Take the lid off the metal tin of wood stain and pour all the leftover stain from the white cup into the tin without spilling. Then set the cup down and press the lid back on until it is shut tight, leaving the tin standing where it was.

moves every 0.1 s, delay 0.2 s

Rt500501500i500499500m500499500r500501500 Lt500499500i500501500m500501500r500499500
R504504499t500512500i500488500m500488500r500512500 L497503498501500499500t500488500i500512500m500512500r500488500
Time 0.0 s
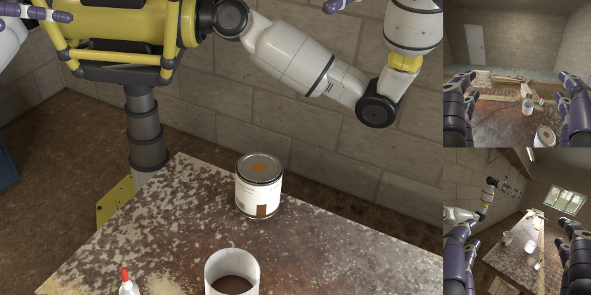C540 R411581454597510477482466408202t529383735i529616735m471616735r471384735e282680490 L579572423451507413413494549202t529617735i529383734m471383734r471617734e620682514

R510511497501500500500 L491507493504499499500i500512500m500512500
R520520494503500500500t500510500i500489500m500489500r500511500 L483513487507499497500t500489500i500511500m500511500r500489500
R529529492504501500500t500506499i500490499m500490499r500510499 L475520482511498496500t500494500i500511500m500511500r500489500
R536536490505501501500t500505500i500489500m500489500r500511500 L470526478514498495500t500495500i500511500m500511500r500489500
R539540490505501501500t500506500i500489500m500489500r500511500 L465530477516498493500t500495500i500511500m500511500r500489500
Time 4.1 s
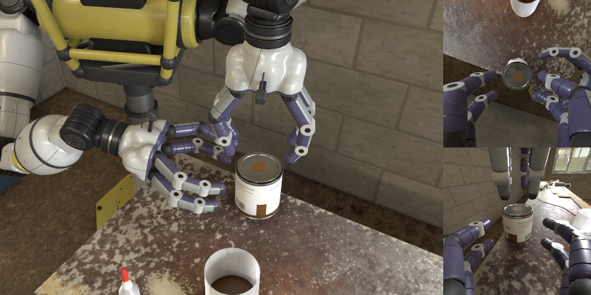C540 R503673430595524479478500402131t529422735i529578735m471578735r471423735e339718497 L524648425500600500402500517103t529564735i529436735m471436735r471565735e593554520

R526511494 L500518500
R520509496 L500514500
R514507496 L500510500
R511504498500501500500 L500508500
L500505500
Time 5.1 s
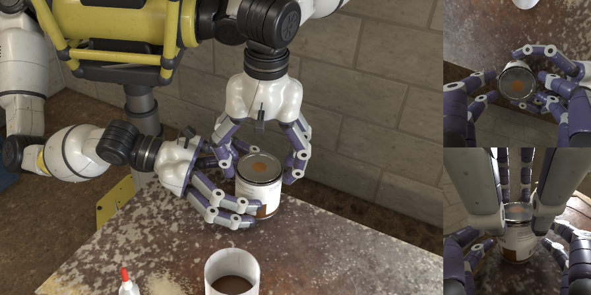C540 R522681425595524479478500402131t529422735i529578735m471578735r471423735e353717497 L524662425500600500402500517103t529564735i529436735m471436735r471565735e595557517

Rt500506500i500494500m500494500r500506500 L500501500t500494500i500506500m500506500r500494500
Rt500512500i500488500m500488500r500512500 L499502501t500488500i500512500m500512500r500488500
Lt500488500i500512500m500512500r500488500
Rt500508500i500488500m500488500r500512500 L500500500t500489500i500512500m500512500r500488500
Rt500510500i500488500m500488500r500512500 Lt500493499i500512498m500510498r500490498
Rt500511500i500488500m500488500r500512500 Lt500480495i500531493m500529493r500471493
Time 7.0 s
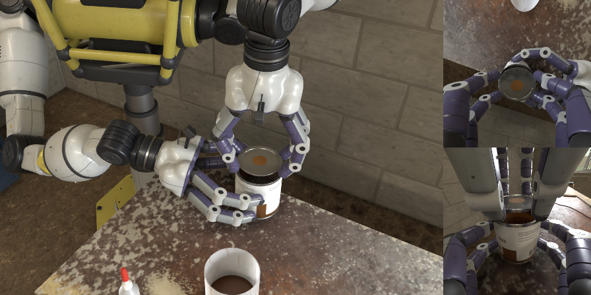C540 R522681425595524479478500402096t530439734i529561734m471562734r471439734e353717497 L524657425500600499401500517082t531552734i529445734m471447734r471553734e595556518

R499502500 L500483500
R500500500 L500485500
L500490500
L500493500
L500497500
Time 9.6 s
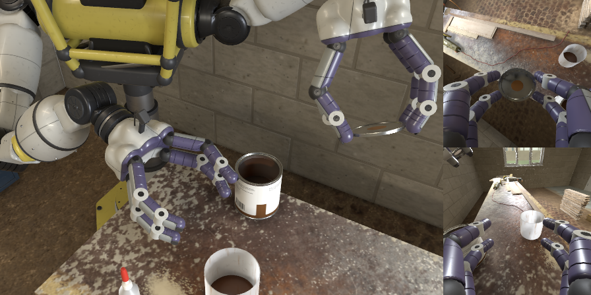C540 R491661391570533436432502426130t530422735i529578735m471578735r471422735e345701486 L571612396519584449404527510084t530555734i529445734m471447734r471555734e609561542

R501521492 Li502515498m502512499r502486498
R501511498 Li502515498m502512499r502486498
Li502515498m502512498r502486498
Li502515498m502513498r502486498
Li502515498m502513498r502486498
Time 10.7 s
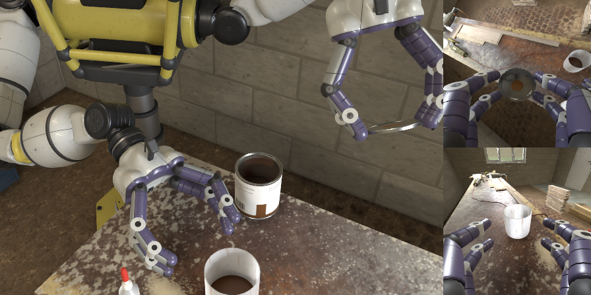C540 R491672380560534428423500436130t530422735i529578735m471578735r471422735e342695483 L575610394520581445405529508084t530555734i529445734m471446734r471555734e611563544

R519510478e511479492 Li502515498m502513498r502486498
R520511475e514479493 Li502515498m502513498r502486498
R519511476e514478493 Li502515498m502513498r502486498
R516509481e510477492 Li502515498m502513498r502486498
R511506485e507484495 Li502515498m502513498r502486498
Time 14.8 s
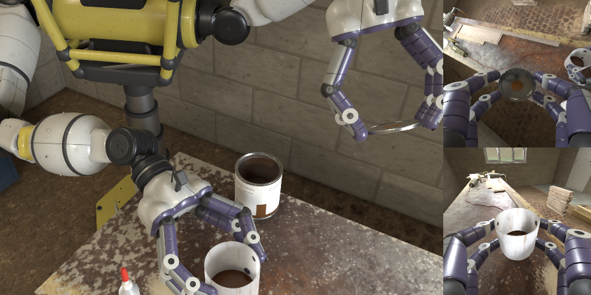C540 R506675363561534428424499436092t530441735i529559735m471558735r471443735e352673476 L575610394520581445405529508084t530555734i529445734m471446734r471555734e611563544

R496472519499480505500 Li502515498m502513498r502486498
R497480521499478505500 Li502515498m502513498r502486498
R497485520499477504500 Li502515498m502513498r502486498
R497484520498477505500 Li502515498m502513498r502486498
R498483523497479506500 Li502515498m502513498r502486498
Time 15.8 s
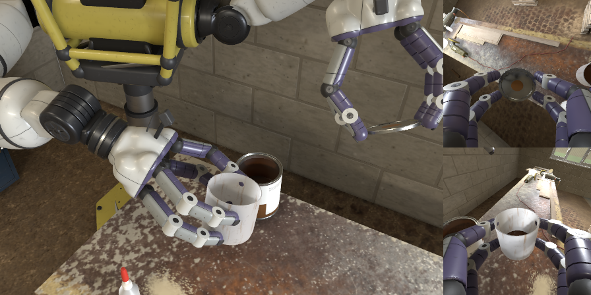C540 R505653388584546473480479404092t530441735i529558735m471558735r471443735e338648471 L575610394520581445405529508084t530555734i529445734m471446734r471555734e611563544

R501499532488499514500t500510499i500486498m500486498r500514498 Li502515498m502513498r502486498
R501499527491499512500e501474502 Li502515498m502513498r502486498
R500499518494499509500 L500500500i502515498m502513498r502486498
R500499511497499506500 Li502515497m502513498r502486498
Li502515497m502513498r502486498
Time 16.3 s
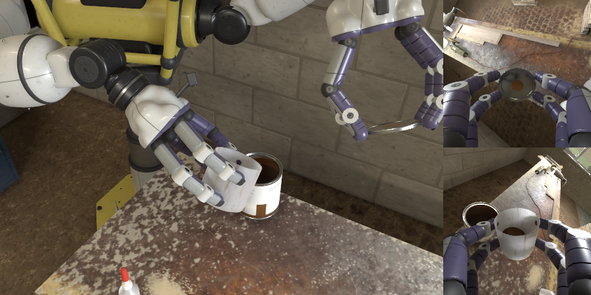C540 R505652406572558463493453412091t530442735i529558735m471558735r471444735e334630471 L575610394520581445405529509084t530555734i529445734m471446734r471555734e611563544

R500500502500499501500 Li502515497m502513498r502486498
Li502515498m502513498r502486498
Li502515498m502513498r502486498
Li502515498m502513498r502486498
Li502515498m502513498r502486498
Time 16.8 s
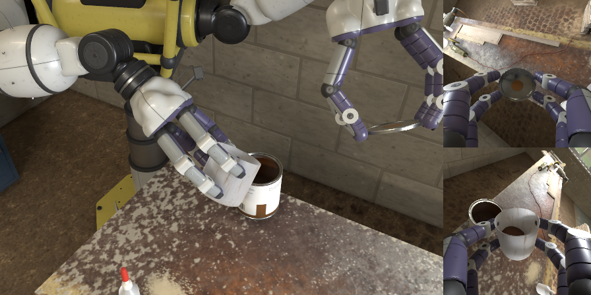C540 R504652409569561461496450414091t530442735i529558735m471558735r471444735e335627471 L575610394520581445405529508084t530555734i529445734m471446734r471555734e611563544

Li502515498m502513498r502486498
R502499500499498501500 Li502515497m502513498r502486498
R503498499497496503500 Li502515497m502513498r502486498
R505497498495494504500 Li502515497m502513498r502486498
R507495497493492506500 Li502515498m502513498r502486498
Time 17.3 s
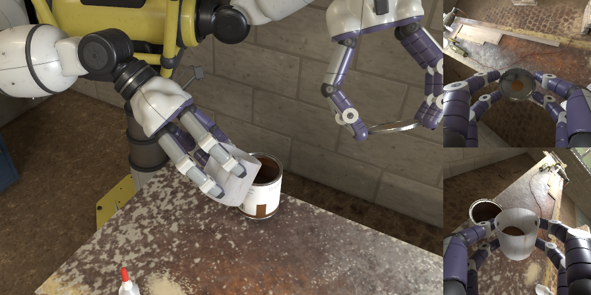C540 R505652408569561462499449414091t530442735i529558735m471558735r471444735e336626471 L575610394520581445405529508084t530555734i529445734m471446734r471555734e611562544

R508494497491491507500 Li502515498m502513498r502486498
R510493497489490508500 Li502515498m502513498r502486498
R510494498489490508500 Li502515498m502513498r502486498
R509494498489490507500 Li502515498m502513498r502486498
R508495500489492506500 Li502515497m502513498r502486498
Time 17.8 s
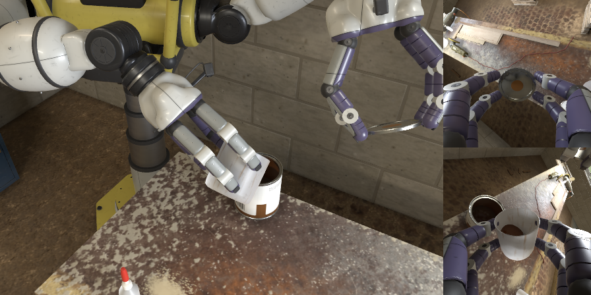C540 R509649407568564464520437425091t530442735i529558735m471558735r471444735e342622472 L575610394520581445405529508084t530555734i529445734m471446734r471555734e611562544

R506495500490493505500 Li502515497m502513498r502486498
R505494500491494504500 Li502515497m502513498r502486498
R504495500492495503500 Li502515498m502513498r502486498
R505496501492495503500 Li502515498m502513498r502486498
R505497502492495503500 Li502515498m502513498r502486498
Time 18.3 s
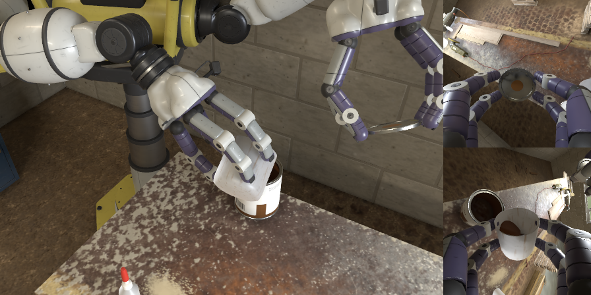C540 R513647407566565462538428442091t530442735i529558735m471558735r471444735e347617473 L575610394520581445405529508084t530555734i529445734m471446734r471555734e611562544

R505497502492495503500 Li502515498m502513498r502486498
R504496502491495503500 Li502515497m502513498r502486498
R504496502491495503500 Li502515497m502513498r502486498
R504497503492495503500 Li502515497m502513498r502486498
R504497503491495503500 Li502515498m502513498r502486498
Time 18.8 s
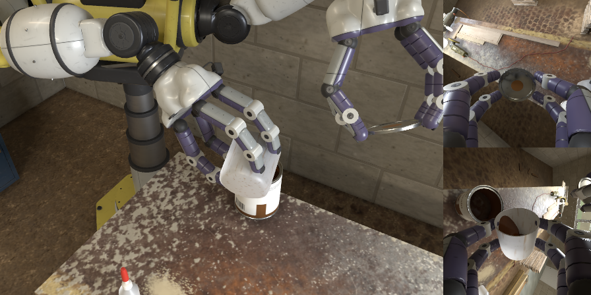C540 R515645407566563458548422459091t530442735i529558735m471558735r471444735e348614474 L575610394520581445405529508084t530555734i529445734m471446734r471555734e611562544

R504497504491495502500 Li502515498m502513498r502486498
R503497504491495502500 Li502515498m502513498r502486498
R503497504491496502500 Li502515498m502513498r502486498
R503497504491496502500 Li502515498m502513498r502486498
R504497506491496502500 Li502515497m502513498r502486498
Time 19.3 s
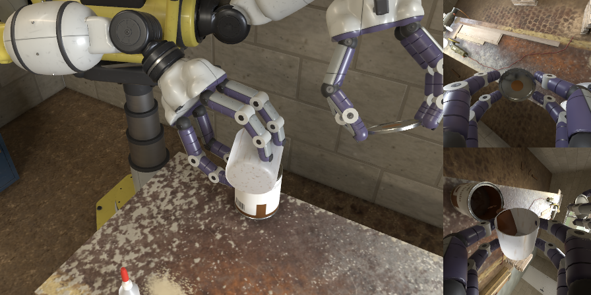C540 R518643409567558454555419478091t530442735i529558735m471558735r471444735e348612474 L575610394520581445405529508084t530555734i529445734m471446734r471555734e611563544

R503498505491496502500 Li502515497m502513498r502486498
R502499506491496502500 Li502515497m502513498r502486498
R502499506491496502500 Li502515498m502513498r502486498
R502498506490497501500 Li502515498m502513498r502486498
R502498506490497501500 Li502515498m502513498r502486498
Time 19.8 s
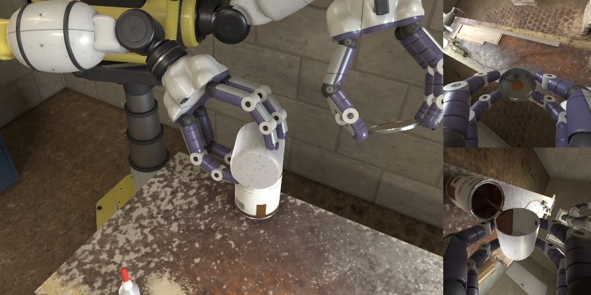C540 R519642412568552449559419496091t530442735i529558735m471558735r471444735e346609475 L575610394520581445405529509084t530555734i529445734m471446734r471555734e611563544

R502499507490497501500 Li502515498m502513498r502486498
R502499507490497502500 Li502515497m502513498r502486498
R502500508490497502500 Li502515497m502513498r502486498
R501500507490498501500 Li502515497m502513498r502486498
R501500508489498501500 Li502515498m502513498r502486498
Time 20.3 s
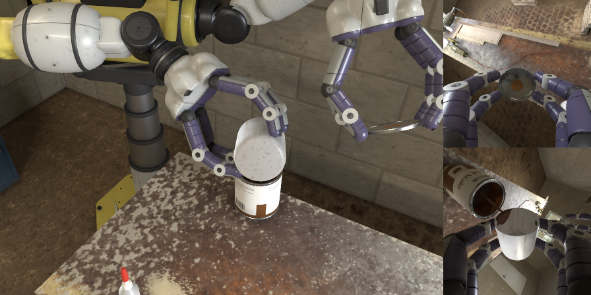C540 R521640415570544444561422516091t530442735i529558735m471558735r471444734e345608475 L575610394520581445405529509084t530555734i529445734m471446734r471555734e611563544

R501501508489498501500e498509498 Li502515498m502513498r502486498
R501501507490499501500 Li502515498m502513498r502486498
R501501506492499500500 Li502515498m502513498r502486498
R501499504494499500500 Li502515498m502513498r502486498
R500501502 Li502515497m502513498r502486498
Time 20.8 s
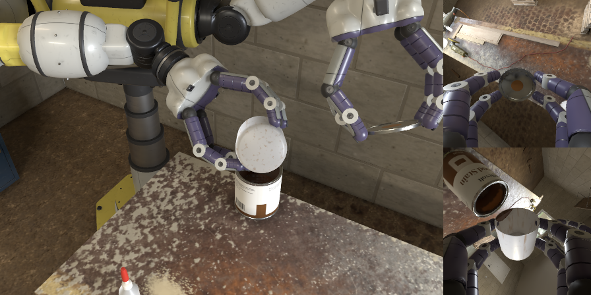C540 R521640419571533438562428533091t530442735i529558735m471558735r471444734e343610474 L575610394520581445405529509084t530555734i529445734m471446734r471555734e611563544

Li502515497m502513498r502486498
Li502515497m502513498r502486498
Li502515498m502513498r502486498
Li502515498m502513498r502486498
Li502515498m502513498r502486498
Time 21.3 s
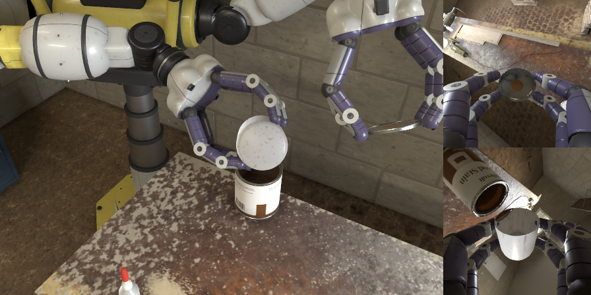C540 R521640419572531437562430536091t530442735i529558735m471558735r471444734e343611474 L575610394520581445405529508084t530555734i529445734m471446734r471555734e611563544

Li502515498m502513498r502486498
Li502515497m502513498r502486498
Li502515497m502513498r502486498
Li502515497m502513498r502486498
Li502515498m502513498r502486498
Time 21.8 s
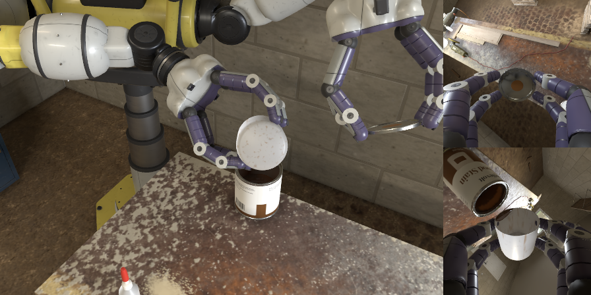C540 R521640419572531437562430536091t530442735i529558735m471558735r471444734e343611474 L575610394520581445405529508084t530555734i529445734m471446734r471555734e611563544

Li502515498m502513498r502486498
Li502515498m502513498r502486498
Li502515498m502513498r502486498
Li502515498m502513498r502486498
Li502515497m502513498r502486498
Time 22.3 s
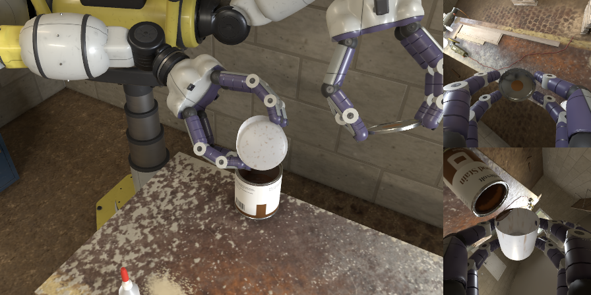C540 R521640419572531437562430536091t530442735i529558735m471558735r471444734e343611474 L575610394520581445405529508084t530555734i529445734m471446734r471555734e611563544

Li502515497m502513498r502486498
Li502515497m502513498r502486498
Li502515498m502513498r502486498
Li502515498m502513498r502486498
Li502515498m502513498r502486498
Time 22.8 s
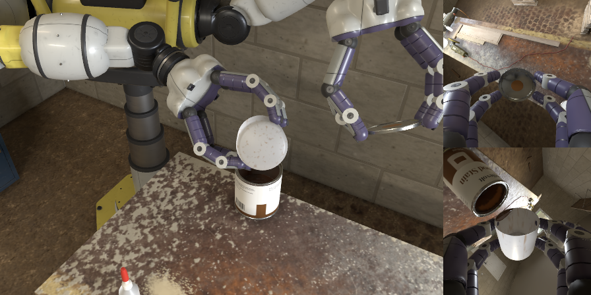C540 R521640419572531437562430536091t530442735i529558735m471558735r471444734e343611474 L575610394520581445405529508084t530555734i529445734m471446734r471555734e611563544

Li502515498m502513498r502486498
Li502515497m502513498r502486498
Li502515497m502513498r502486498
Li502515497m502513497r502486498
Li502515498m502513498r502486498
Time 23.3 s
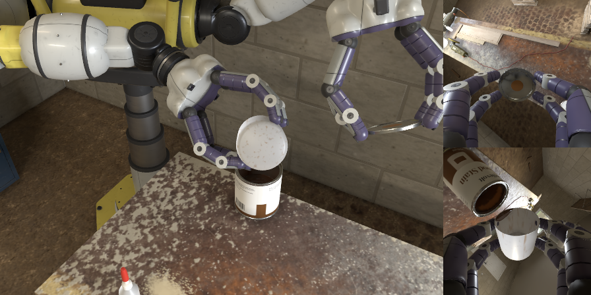C540 R521640419572531437562430536091t530442735i529558735m471558735r471444734e343611474 L575610394520581445405529508084t530555734i529445734m471446734r471555734e611563544

Li502515498m502513498r502486498
Li502514498m502512498r502486498
Li502515498m502512498r502486498
Li502515498m502512498r502486498
Li502515498m502512498r502486498
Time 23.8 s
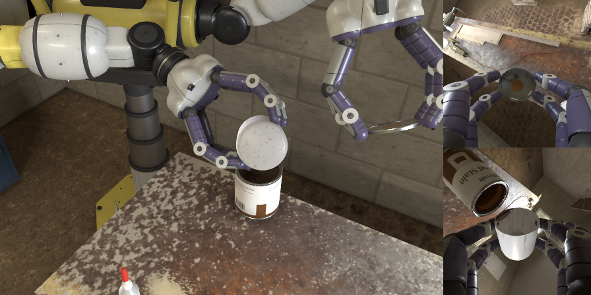C540 R521640419572531437562430536091t530442735i529558735m471558735r471444734e343611474 L575610394520581445405529508084t530555734i529445734m471447734r471555734e611563544

Li502515498m502512498r502486498
Li502515498m502512498r502486498
Li502515498m502512498r502486498
Li502515497m502512498r502486498
Li502515497m502512498r502486498
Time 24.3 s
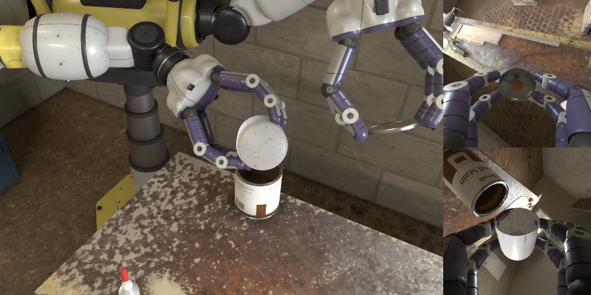C540 R521640419572531437562430536091t530442735i529558735m471558735r471444734e343611474 L575610394520581445405529508084t530555734i529445734m471447734r471555734e611563544

Li502515498m502512498r502486498
Li502514498m502512498r502486498
Li502514498m502512498r502486498
Li502515498m502512498r502486498
Li502515498m502512498r502486498
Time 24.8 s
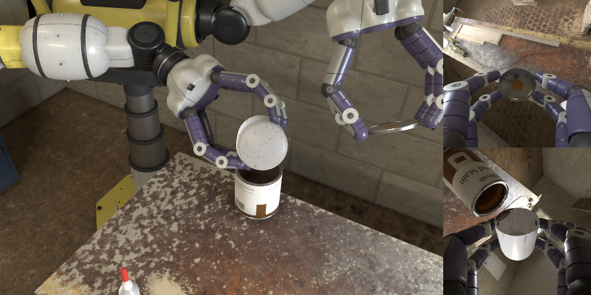C540 R521640419572531437562430536091t530442735i529558735m471558735r471444734e343611474 L575610394520581445405529508084t530555734i529445734m471447734r471555734e611563544

Li502515498m502512498r502486498
Li502515497m502512498r502486498
Li502515497m502512498r502486498
Li502515497m502512498r502486498
Li502514498m502512498r502486498
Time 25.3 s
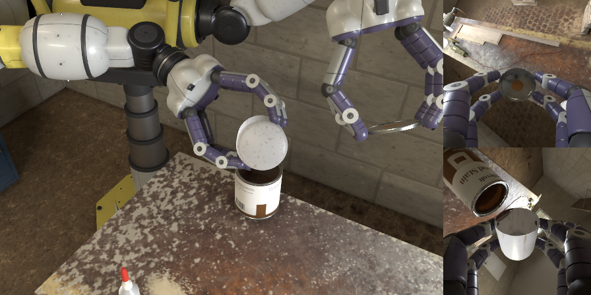C540 R521640419572531437562430536091t530442735i529558735m471558735r471444734e343611474 L575610394520581445405529508084t530555734i529445734m471447734r471555734e611563544

R500500501499500500500 Li502514498m502512498r502486498
R500501502496500500500 Li502514498m502512498r502486498
R500502504494500500500 Li502515498m502512498r502486498
R501502506491500500500 Li502515498m502512498r502486498
R501502508489500501500 Li502515498m502512498r502486498
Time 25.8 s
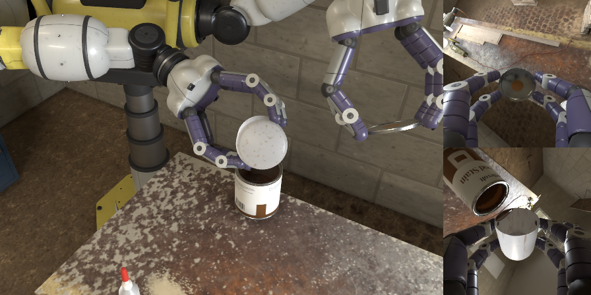C540 R521640420571529436562431538091t530442735i529558735m471558735r471444734e343612474 L575610394520581445405529508084t530555734i529445734m471447734r471555734e611563544

R501503508488500501500 Li502515497m502512498r502486498
R501502507489500500500 Li502515497m502512498r502486498
R500502505492501500500e505502500 Li502515497m502512498r502486498
R500501503495501500500e504491502 Li502514498m502512498r502486498
R500500501e502486503 Li502514498m502512498r502486498
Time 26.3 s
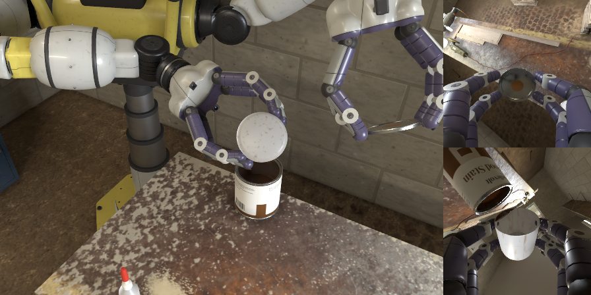C540 R522641423571517432563441551091t530442735i529558735m471558735r471444734e344617473 L575610394520581445405529509084t530555734i529445734m471447734r471555734e611563544

R500500500500500501500e501486503 Li502514498m502512498r502486498
Re500491502 Li502515498m502512498r502486498
Li502515498m502512498r502486498
Re500495501 Li502515498m502512498r502486498
R500499500 Li502515497m502512498r502486498
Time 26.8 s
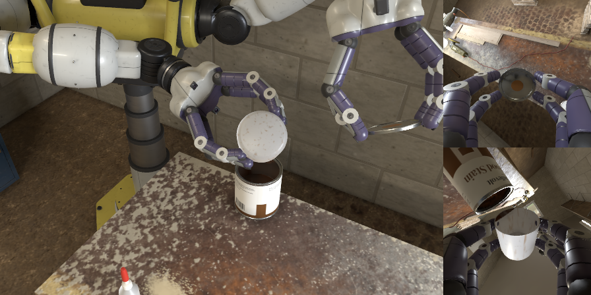C540 R522641424571515431563443553091t530442735i529558735m471558735r471444734e345612474 L575610394520581445405529508084t530555734i529445734m471447734r471555734e611563544

Re502493502 Li502515497m502512498r502486498
Li502515497m502512498r502486498
L500500500i502514498m502512498r502486498
R500500500 Li502514498m502512498r502486498
Li502514498m502512498r502486498
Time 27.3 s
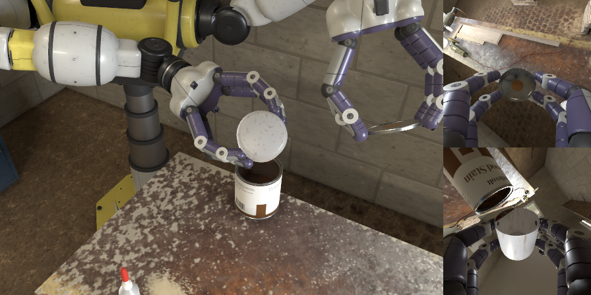C540 R522641424571515431563443552091t530442735i529558735m471558735r471444734e346609475 L575610394520581445405529508084t530555734i529445734m471447734r471555734e611563544

R500500498504500500500 Li502515498m502512498r502486498
R499499494509500500500 Li502515498m502512498r502486498
R499497489515501501500 Li502515498m502512498r502486498
R499496486521501501500 Li502515497m502512498r502486498
R499496484524502501500 Li502515497m502512498r502486498
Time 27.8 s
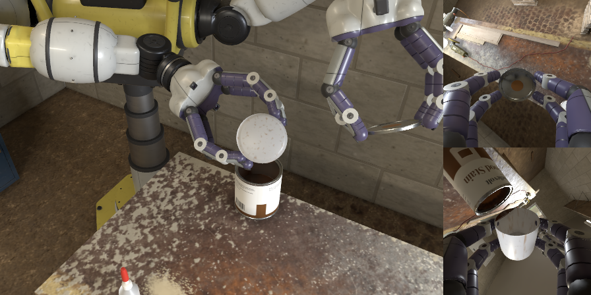C540 R521641422570521432563438547091t530442735i529558735m471558735r471444734e345608475 L575610394520581445405529508084t530555734i529445734m471447734r471555734e611563544

R497497483525503501500e504477508 Li502515497m502512498r502486498
R497498484525504500500e507484506 Li502514498m502512498r502486498
R497500484525505500500e509492504 Li502514498m502512498r502486498
R496502486524506499500 Li502514498m502512498r502486498
R495503487523508497500 Li502515498m502512498r502486498
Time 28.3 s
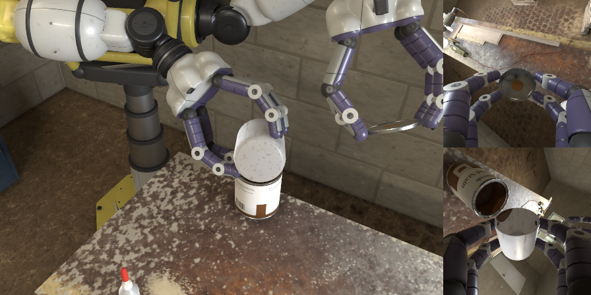C540 R520641414567550445565425511091t530442735i529558735m471558735r471444734e347596479 L575610394520581445405529508084t530555734i529445734m471447734r471555734e611563544

R494505489521508496500 Li502515498m502512498r502486498
R494505490518508496500 Li502515498m502512498r502486498
R495503492513506496500 Li502515497m502512498r502486498
R497503495508504498500 Li502515497m502512498r502486498
R501501500499500501500 Li502515497m502512498r502486498
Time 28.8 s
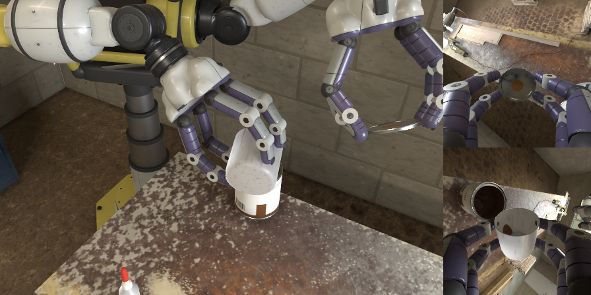C540 R517644408564566460559425471091t530442735i529558735m471558735r471444734e352601478 L575610394520581445405529508084t530555734i529445734m471447734r471555734e611563544

R504499504492496503500 Li502514498m502512498r502486498
R506497508485492506500 Li502514498m502512498r502486498
R507496510479490508500 Li502514498m502512498r502486498
R509496513477489509500 Li502515498m502512498r502486498
R508497515476489509500 Li502515498m502512498r502486498
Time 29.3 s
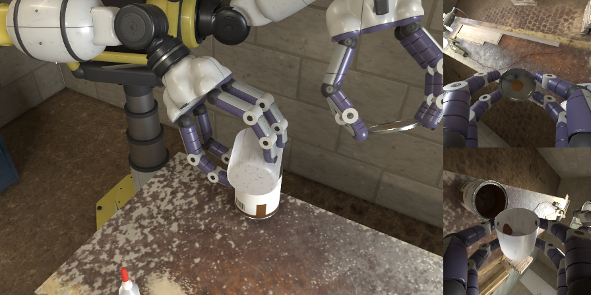C540 R518643409563564457565426483091t530442735i529558735m471558735r471444734e353601478 L575610394520581445405529508084t530555734i529445734m471447734r471555734e611563544

R506498516476489508500 Li502515498m502512498r502486498
R505499517476490507500 Li502515497m502512498r502486498
R502499516477492505500 Li502515497m502512498r502486498
R501500516478493504500 Li502515497m502512498r502486498
R500499512483495503500 Li502514498m502512498r502486498
